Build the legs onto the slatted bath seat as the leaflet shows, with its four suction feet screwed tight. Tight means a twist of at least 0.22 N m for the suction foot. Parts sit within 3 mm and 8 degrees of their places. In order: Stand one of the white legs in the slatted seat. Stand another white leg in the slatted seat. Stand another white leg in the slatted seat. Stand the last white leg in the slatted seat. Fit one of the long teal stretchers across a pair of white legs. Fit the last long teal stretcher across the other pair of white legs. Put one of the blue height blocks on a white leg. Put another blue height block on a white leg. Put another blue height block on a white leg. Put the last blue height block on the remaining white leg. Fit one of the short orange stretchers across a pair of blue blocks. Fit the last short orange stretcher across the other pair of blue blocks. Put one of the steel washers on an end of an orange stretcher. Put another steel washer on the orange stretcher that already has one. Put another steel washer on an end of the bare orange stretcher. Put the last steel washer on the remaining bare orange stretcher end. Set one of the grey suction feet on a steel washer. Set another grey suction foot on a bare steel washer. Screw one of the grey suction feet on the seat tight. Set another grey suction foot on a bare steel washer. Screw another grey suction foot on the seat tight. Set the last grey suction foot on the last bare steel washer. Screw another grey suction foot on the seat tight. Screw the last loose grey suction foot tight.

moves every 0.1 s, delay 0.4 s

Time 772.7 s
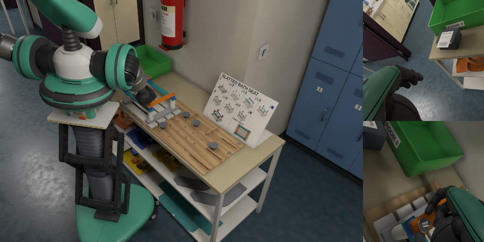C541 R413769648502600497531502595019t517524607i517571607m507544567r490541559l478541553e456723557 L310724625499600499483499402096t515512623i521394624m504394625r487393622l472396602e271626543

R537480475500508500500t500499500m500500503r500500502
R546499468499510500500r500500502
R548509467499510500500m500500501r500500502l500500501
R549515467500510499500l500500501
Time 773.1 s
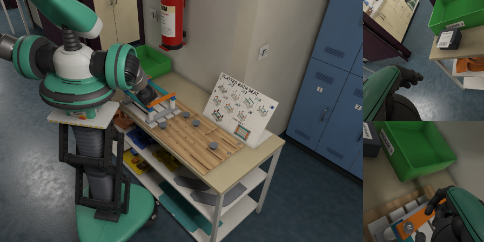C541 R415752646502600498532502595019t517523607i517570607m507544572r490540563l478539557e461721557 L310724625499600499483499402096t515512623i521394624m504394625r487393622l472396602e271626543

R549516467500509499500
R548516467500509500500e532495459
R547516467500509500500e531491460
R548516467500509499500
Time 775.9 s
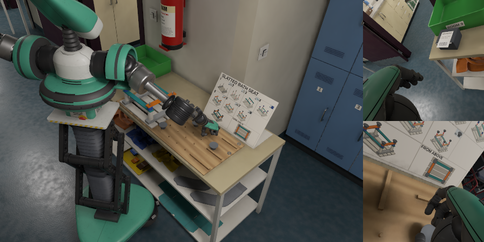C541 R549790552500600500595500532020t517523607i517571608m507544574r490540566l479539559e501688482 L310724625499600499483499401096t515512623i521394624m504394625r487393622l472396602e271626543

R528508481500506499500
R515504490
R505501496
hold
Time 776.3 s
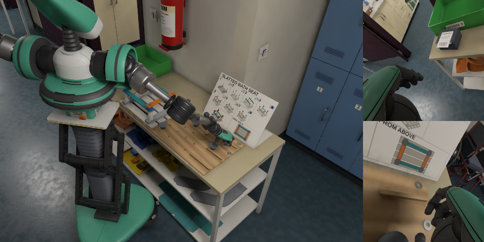C541 R567796539500600500598500520020t517523607i517571608m507544574r490540566l479539559e503690487 L311724625499600499483499402096t515512623i521394624m504394625r487393622l472396602e271626543

R499500500500500500500
hold
hold
R498510501
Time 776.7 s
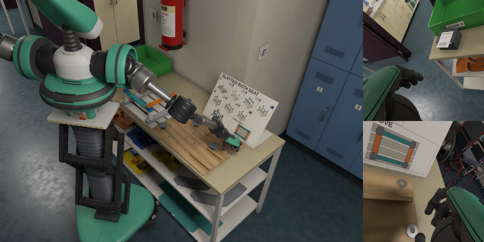C541 R573797535501600500599499516020t517523607i517571608m507544574r490540566l479539559e503691489 L311724625499600499483499402096t515512623i521394624m504394625r487393622l472396602e271626543

R496520502500500501500
R496522503
R499517502
R499510500500499500500
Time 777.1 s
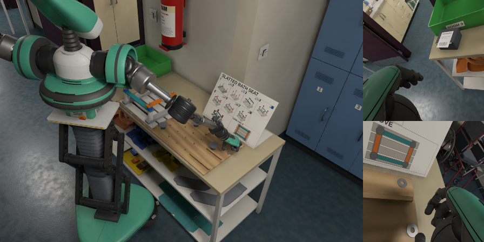C541 R573799535501600500599499516020t517523607i517571608m507544574r490540566l479539559e503692489 L311724625499600499483499402096t515512623i521394624m504394625r487393622l472396602e271626543

R500504500
Ri499500501
Rt500503500i500498501
Rt500505500i500496501
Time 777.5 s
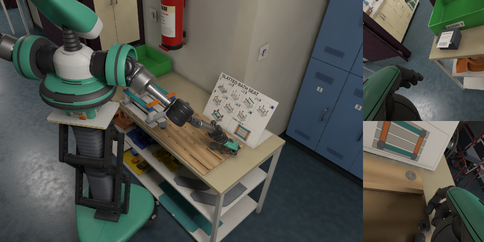C541 R572806536500600500599500516019t517523606i517571607m507544574r490540566l479539559e501698493 L310724625499600499483499402096t515512623i521394624m504394625r487393622l472396602e271626543

hold
Ri501495501
hold
Rt501501500i501495500
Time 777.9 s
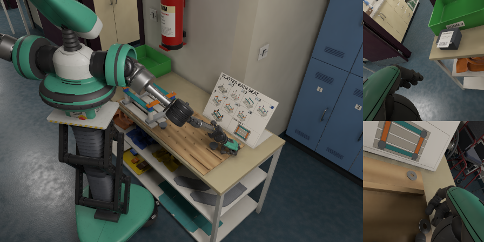C541 R572806536500600500599500517018t517524606i517570607m507544574r490540566l479539559e501699493 L310724625499600499483499402096t515512623i521394624m504394625r487393622l472396602e271626543

Rt500502500i500495500
Rt500502500i500495500
Rt500503500i500496501
Ri500496501
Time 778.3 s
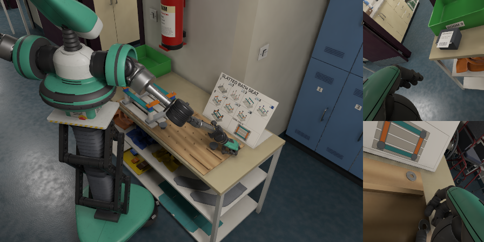C541 R572806536500600500599500517012t517528606i518567607m507544574r490540566l479539559e501699493 L310724625499600499483499402096t515512623i521394624m504394625r487393622l472396602e271626543

Rt501503500i501496500
Rt500500499i500499499
R498502499t500502499i500497499m500500497r500500497l500500498
R498499499
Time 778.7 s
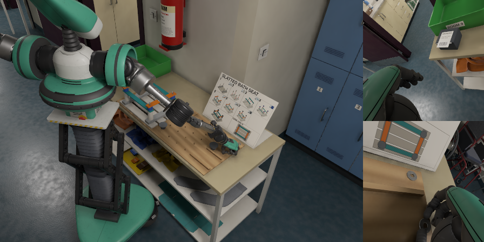C541 R572805536500600500599500517009t517530607i518563608m507544574r490540566l479539559e501699493 L310724625499600499483499402096t515512623i521394624m504394625r487393622l472396602e271626543

R499495499m500500497r500500497l501500497
R500489499t501503499i501496499m500500497r500500497
R500483500m500500497l501501498
R500479500
R501479500m500500498r500501498l500501498e508479493
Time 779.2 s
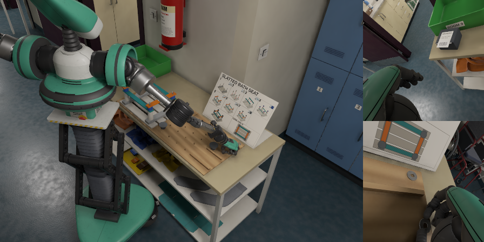C541 R572805536500600500599500517008t517530607i518563608m507544571r490540564l478539558e501698492 L310724625499600499483499401096t515512623i521394624m504394625r487393622l472396602e271626543

R501486500e506485497
Re503493500
hold
hold
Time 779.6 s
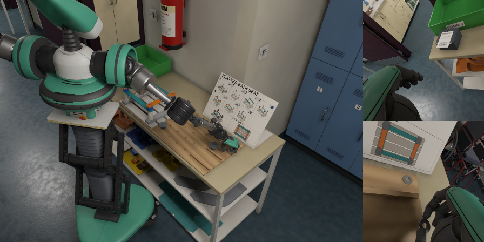C541 R571800536500600500599500517008t518530607i518563608m507544568r490540561l479540555e502693489 L310724625499600499483499402096t515512623i521394624m504394625r487393622l472396602e271626543

R492497508500501500500
R483493518
R473489529500501500500
R467486537500502500500
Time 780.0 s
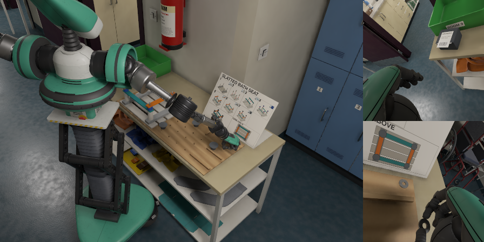C541 R572796536500600500599500517008t518530607i518563608m507544567r490541560l479540554e504689488 L310724625499600499483499402096t515512623i521394624m504394625r487393622l472396602e271626543

R463485541e501502503
R463485543500502500500e503503508
R463485543
R462484542500501501500
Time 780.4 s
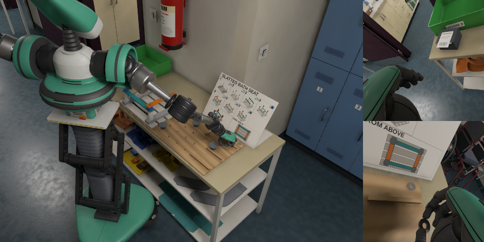C541 R566794542500600500599500516008t518530607i518563608m507544567r490541560l479540554e503689487 L311724625499600499483499402096t515512623i521394624m504394625r487393622l472396602e271626543

R462484541500502501500
R462485542e502513520
R462485542499501501500e501515524
R463484542499501501500e498519526
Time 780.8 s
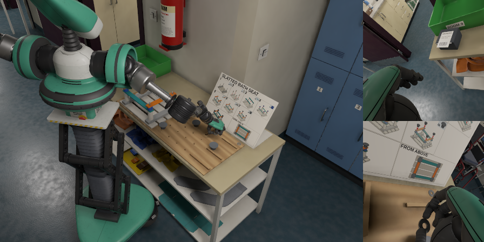C541 R549787562500600500599500513008t518530607i518563608m507544567r490541560l479540554e503692490 L311724625499600499483499401096t515512623i521394624m504394625r487393622l472396602e271626543

R462484542500502501500e494523527
R462485542500502500500e491525530
R462485542
R462484542499501500500
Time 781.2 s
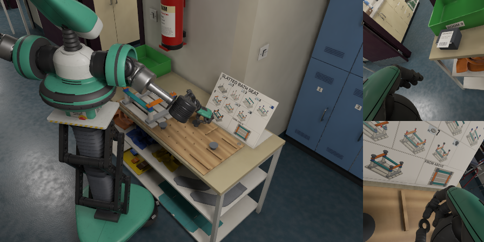C541 R536781576500600500599500511008t518530607i518563608m507544567r490541560l479540554e504696496 L310724625499600499483499401096t515512623i521394624m504394625r487393622l472396602e271626543

R462484542500502501500
R462484542500502501500
R462485542
R462485542500501500500
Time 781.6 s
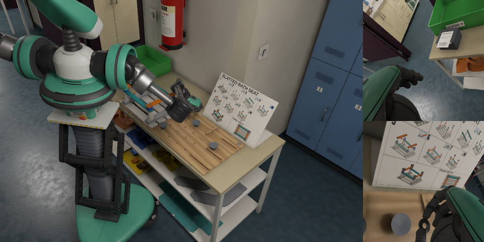C541 R519774596500600499600500508008t518530607i518563608m507544567r490541560l479540554e499709512 L311724625499600499483499402096t515512623i521394624m504394625r487393622l472396602e271626543

R462484541500502500500
R464486539e478504545
R472494531500501500500
R482502520
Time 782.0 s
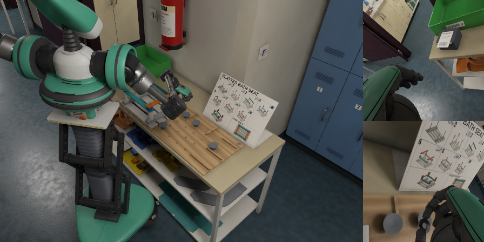C541 R503767613499600499600501506008t518530607i518563608m507544567r490541560l479540554e490717530 L310724625499600499483499401096t515512623i521394624m504394625r487393622l472396602e271626543

R491505509
hold
hold
Rt499503498m500500499r500501499
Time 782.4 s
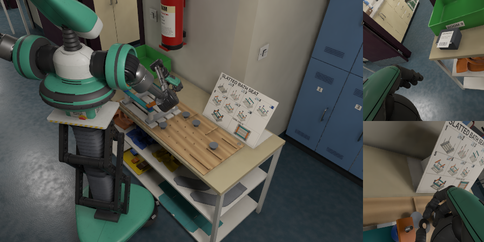C541 R492763627499600498600501504008t518530607i518563608m507544567r490541560l479540554e484718542 L310724625499600499483499402096t515512623i521394624m504394625r487393622l472396602e271626543

hold
hold
R501500501500500499500
R502500502500500498500
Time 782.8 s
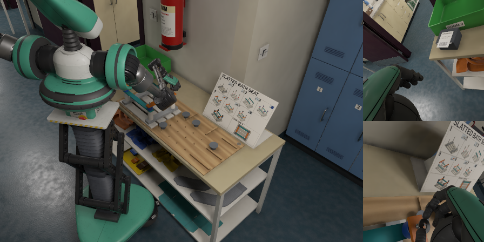C541 R489764629499600499600501503008t518530607i518563608m507544567r490541560l479540554e482718545 L311724625499600499483499402096t515512623i521394624m504394625r487393622l472396602e271626543

hold
hold
hold
R500503499
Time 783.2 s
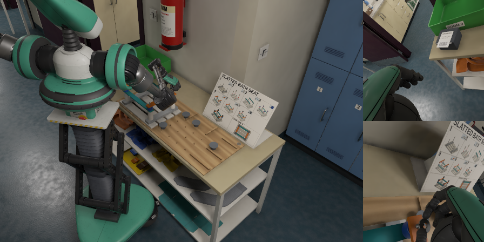C541 R489764629500600499600500503008t517530607i518563608m507544566r490542559l479540554e482718545 L310724625499600499483499402096t515512623i521394624m504394625r487393622l472396602e271626543

R500506499
R500508499
R500508500
R500508500
R500507500
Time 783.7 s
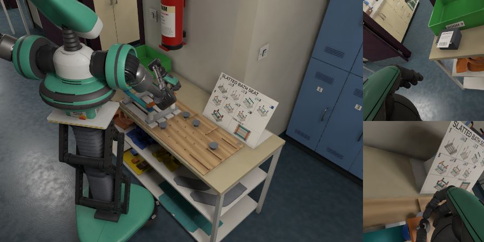C541 R490765629501600498600499503008t517530607i518563608m507544566r490542559l479540554e482718545 L310724625499600499483499402096t515512623i521394624m504394625r487393622l472396602e271626543

R500505500
hold
hold
Rt500502499i500497499
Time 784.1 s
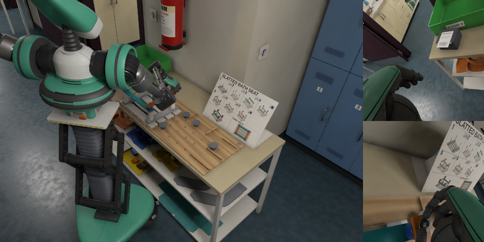C541 R490768629501600498600499503008t517530607i518563608m507544566r490542559l479540554e481719545 L310724625499600499483499402096t515512623i521394624m504394625r487393622l472396602e271626543

Rt500501500i500499500
Rt500499500i500501500
Rt500498500i500502500
Rt500497500i500503500
